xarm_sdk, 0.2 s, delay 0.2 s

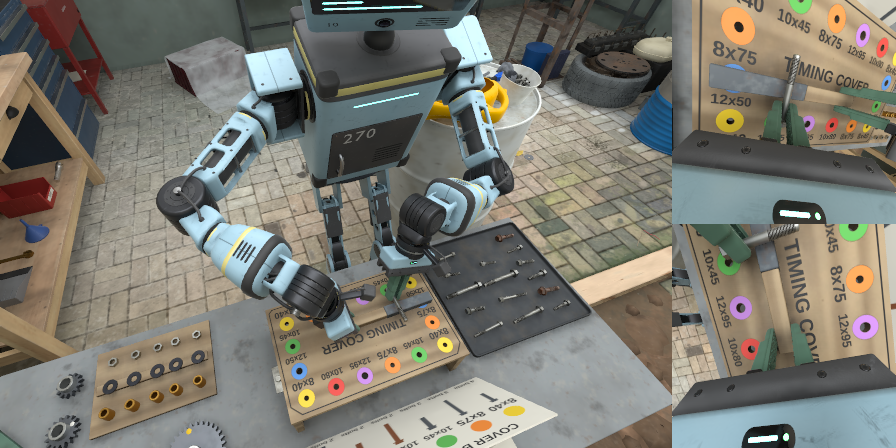R 526 -239 135, 1 39 -92, 100 -1 1, 21. L 498 -124 143, 27 -33 -91, -2 -94 34, 9. Base. Camera 806 -358 838, -61 20 -77, 34 94 -2
right.set_servo_cartesian([525.7, -238.7, 134.9, 179.6, -22.7, 89.8])
right.set_gripper_position(161)
left.set_servo_cartesian([497.9, -124.3, 143.4, 159.5, -14.8, 4.4])
left.set_gripper_position(67)
base.move(0.0, 0.0, 0.0)

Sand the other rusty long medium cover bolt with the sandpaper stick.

right.set_servo_cartesian([526.1, -238.8, 134.7, 179.6, -22.6, 89.8])
right.set_gripper_position(3)
left.set_servo_cartesian([498.2, -95.6, 140.4, 159.5, -14.4, 4.4])
left.set_gripper_position(0)
base.move(0.1, 0.0, 0.0)
